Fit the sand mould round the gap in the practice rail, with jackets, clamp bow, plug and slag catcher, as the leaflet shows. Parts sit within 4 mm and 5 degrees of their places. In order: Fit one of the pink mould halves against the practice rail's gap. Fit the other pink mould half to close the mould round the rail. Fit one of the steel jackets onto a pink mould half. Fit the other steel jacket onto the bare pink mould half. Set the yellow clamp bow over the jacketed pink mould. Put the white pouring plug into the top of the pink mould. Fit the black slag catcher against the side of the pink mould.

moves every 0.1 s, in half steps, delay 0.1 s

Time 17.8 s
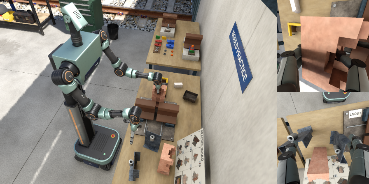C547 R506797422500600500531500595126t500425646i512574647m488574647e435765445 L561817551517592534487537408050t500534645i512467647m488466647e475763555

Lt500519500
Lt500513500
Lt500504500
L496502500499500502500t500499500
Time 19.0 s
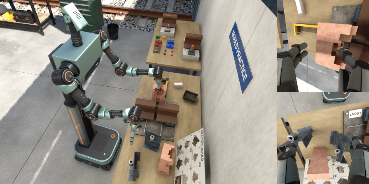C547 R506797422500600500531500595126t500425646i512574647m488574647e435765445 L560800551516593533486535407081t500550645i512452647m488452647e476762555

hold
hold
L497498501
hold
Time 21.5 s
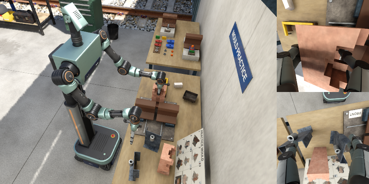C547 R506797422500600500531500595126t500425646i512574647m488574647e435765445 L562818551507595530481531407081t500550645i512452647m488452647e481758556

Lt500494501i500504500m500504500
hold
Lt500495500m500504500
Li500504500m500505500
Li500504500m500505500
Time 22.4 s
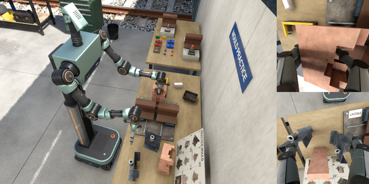C547 R506797422500600500531500595126t500425646i512574647m488574647e435765445 L562818551507595530481531407062t500540645i512461647m488462647e481758556

Lt500495500i500505500m500505500
Lt500495500i500505500m500505500
Lt500495500i500505500m500505500
Lt500495500i500506500m500506500
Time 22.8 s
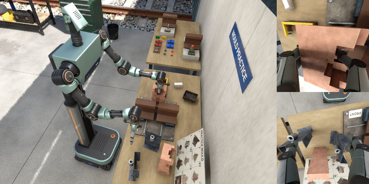C547 R506797422500600500531500595126t500425646i512574647m488574647e435765445 L562818551507595530481531407051t500535646i512466647m488466647e481758556

Lt500495500i500501500m500500499
Lt500494499i500505499m500505499
Lt500480494i500517496m500517496
Lt500467487i500528491m500528492
Lt500464484i500531489m500532489
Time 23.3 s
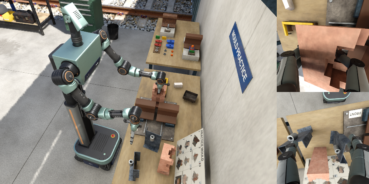C547 R506797422500600500531500595126t500425646i512574647m488574647e435765445 L562818551507595531481531407045t500530645i512468647m488468647e481758556

L498484499t500464484i500532489m500532489
L497466501497500501500t500466485m500532489
L498448499
L501430498t500464484i500531489m500531489
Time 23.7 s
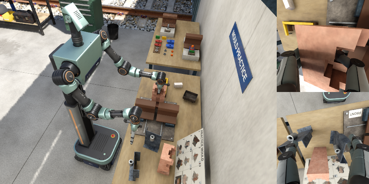C547 R507797422500600500531500595126t500425646i512574647m488574647e435765445 L562818551506595531480532407043t500529644i512469647m488469647e481759555

L498430496
L495434490
L495460485
L500488481
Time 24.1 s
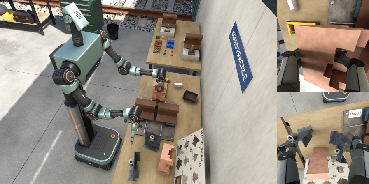C547 R507797422500600500531500595126t500425646i512574647m488574647e434765445 L562808551506595531481531407043t500529644i512469647m488469647e481758555

L496508483
L497504486
L496494488
L494490491
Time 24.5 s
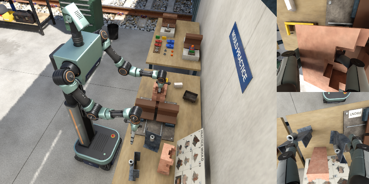C547 R507797422500600500531500595126t500425646i512574647m488574647e434765445 L563813548506595531480532407043t500529644i512469647m488469647e481758553

L494488494
hold
L496480495
hold
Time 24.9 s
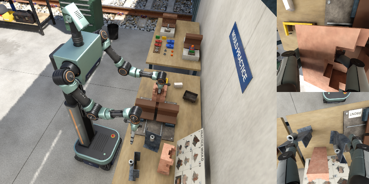C547 R507797422500600500531500595126t500425646i512574647m488574647e434765445 L562815548506595531481531407043t500529644i512469647m488469647e481758553

hold
hold
L494484491501498498500
L491492488503498499500
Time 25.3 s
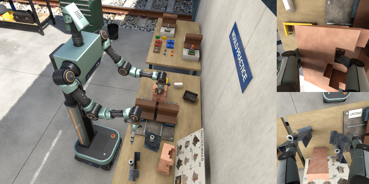C547 R507797422500600500531500595126t500425646i512574647m488574647e434765445 L563815548506595531481532407043t500529644i512469647m488469647e481758553

L489494484503500499500
L490490478
L491484473
L490480470
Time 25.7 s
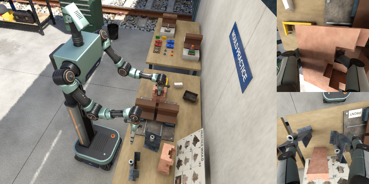C547 R507797422500600500531500595126t500425646i512574647m488574647e434765445 L562817545506594534481534408043t500529644i512469647m488469647e481757551

L489478465
L486478458494500501500
L486476454
L488476455
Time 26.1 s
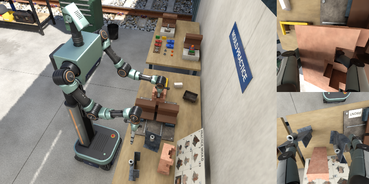C547 R507797422500600500531500595126t500425646i512574647m488574647e434765445 L560818538506594533481533408043t500529644i512469647m488469647e481756545

L490476459
L489476465
L489476472
L491476476
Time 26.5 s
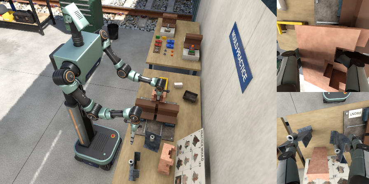C547 R507797422500600500531500595126t500425646i512574647m488574647e434765445 L558818530506594533481533408043t500529644i512469647m488469647e480755541

L492478479
L494476482
L495476485498500499500
L494478487
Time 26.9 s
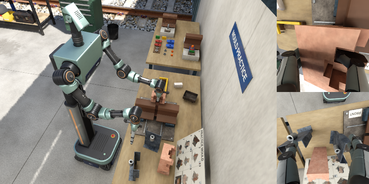C547 R507797422500600500531500595126t500425646i512574647m488574647e434765445 L558818527506594533481533408043t500529644i512469647m488469647e480754540

L495478490
hold
hold
hold
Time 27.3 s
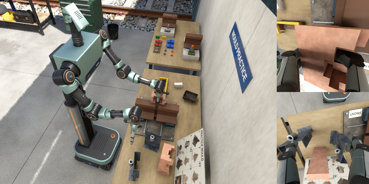C547 R507797422500600500531500595126t500425646i512574647m488574647e434765445 L557818526506594533481533408043t500529644i512469647m488469647e480754539

hold
hold
L495474497
L495472497
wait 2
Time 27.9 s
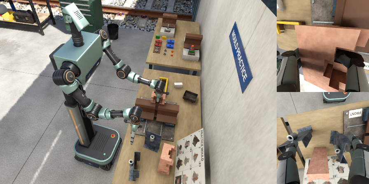C547 R507797422500600500531500595126t500425646i512574647m488574647e434765445 L557818525506594533481534408043t500529644i512469647m488469647e480754539

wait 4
L498472496
hold
hold
hold
L498472496499498497500
hold
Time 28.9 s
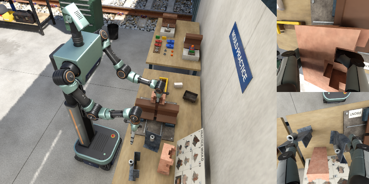C547 R507797422500600500531500595126t500425646i512574647m488574647e434765445 L557818525506594533481534408043t500529644i512469647m488469647e480754539

L498472496498500499500
hold
hold
L498488499499500497500t500481494i500516496m500516496
Lt500501500i500500501m500501500
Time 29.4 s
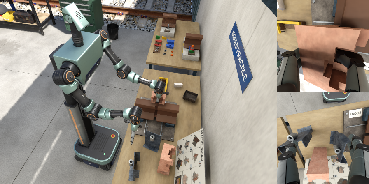C547 R507797422500600500531500595126t500425646i512574647m488574647e434765445 L557818525506594534481534408043t500529644i512469647m488469647e480754538

Lt500502500i500498500m500499500
Lt500502500i500497500m500497500
L497496501499500502500t500499499i500496499m500496499
Lt500502499i500492499m500492499
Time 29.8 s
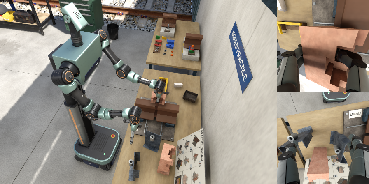C547 R506797422500600500531500595126t500425646i512574647m488574647e434765445 L558816525508594534482535408053t500537645i512467647m488467647e481753538

Lt500512500i500485500m500485500
Lt500514500i500487500m500487500
Lt500514500
Lt500505500
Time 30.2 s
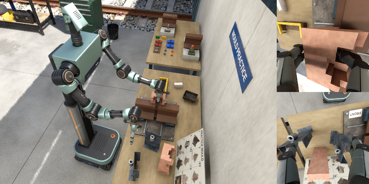C547 R506797422500600500531500595126t500425646i512574647m488574647e435765445 L558816525507594534482535408074t500546645i512455647m488455647e481752538

Lt500500501
Lt500497501
L494484501
L496458502
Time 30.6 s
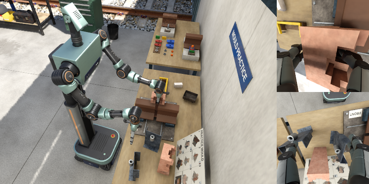C547 R506797422500600500531500595126t500425646i512574647m488574647e435765445 L558816525507594534482535408081t500550646i512452647m488452647e481753538

L497432501
L497414501
L499414506
L503430514
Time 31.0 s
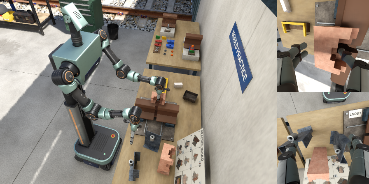C547 R506797422500600500531500595126t500425646i512574647m488574647e435765445 L558801525507594534482534408081t500549646i512452647m488452647e480753537

L515456533
L530470558
L537482577
L540488588
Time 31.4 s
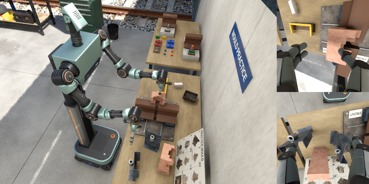C547 R506797422500600500531500595126t500425646i512574647m488574647e435765445 L562793534507594534482535408081t500549646i512452647m488452647e486751544

L535490580
L526490561
L514492534
L505494515
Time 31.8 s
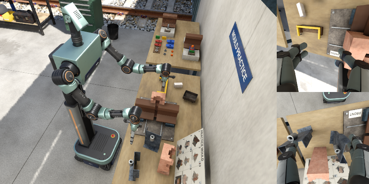C547 R507797422500600500531500595126t500425646i512574647m488574647e435765445 L569791548506594534482534408081t500549646i512452647m488452647e490750552

hold
hold
hold
hold
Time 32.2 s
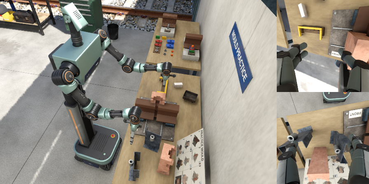C547 R506797422500600500531500595126t500425646i512574647m488574647e435765445 L570791550507594534482535408081t500549646i512452647m488452647e491750553

hold
L497502501
hold
L497500501
L497498501
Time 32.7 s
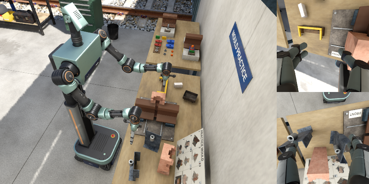C547 R506797422500600500531500595126t500425646i512574647m488574647e435765445 L570791550506594534482535408081t500549646i512452647m488452647e491750553

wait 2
B501499504
B505497513
B511494526
B516491540
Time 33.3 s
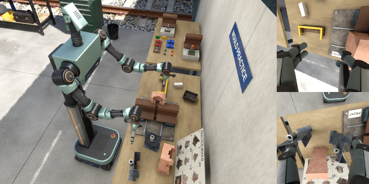C547 R508797423500600500529500596126t500425646i512574647m488574647e436765445 L570791552506594534483535408081t500549646i512452647m488452647e491750554

B521489552
B525488561
B527487566
B529486572
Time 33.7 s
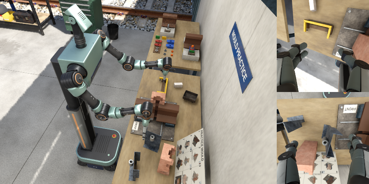C547 R532797435500600500512500599126t500425646i512574647m488574647e460765445 L570791573500594535499535406081t500549646i512452647m488452647e491749562

B530485575
B530485575
B529486571
B527487567
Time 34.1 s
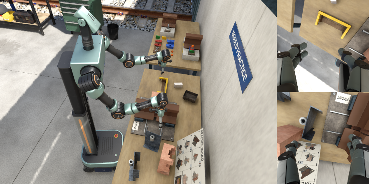C547 R557797457500600500490500599126t500425646i512574647m488574647e485765451 L563791601492594534521535408081t500549646i512452647m488452647e489750572

B524488561
B520490550
B516492539
B511494527
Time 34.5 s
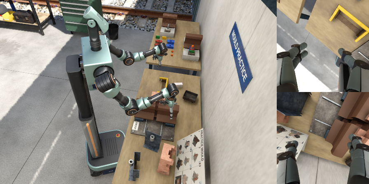C547 R573797478500600500473500596126t500425646i512574647m488574647e502765458 L555792620486594532536535413081t500549646i512452647m488452647e487750579

B505497514
hold
hold
hold
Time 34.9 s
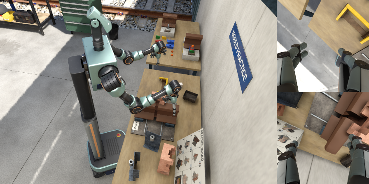C547 R576797483500600500469500595126t500425646i512574647m488574647e504765459 L552791624485594531539535415081t500549646i512452647m488452647e486750580

hold
hold
R503504476503492499500t500505500i500495500m500495500
R506506448507482497500t500512500i500488500m500488500
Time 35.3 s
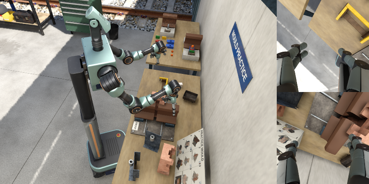C547 R576797482500600500468500595126t500425646i512574647m488574647e504765457 L552792624485594531539535415081t500549646i512452647m488452647e486750580

R506508422511472497500
R504508406513468498500t500510499i500489499m500489499
R500506397513466498500t500507500i500489500m500489500
R496502396513466501500t500506500i500489500m500489500
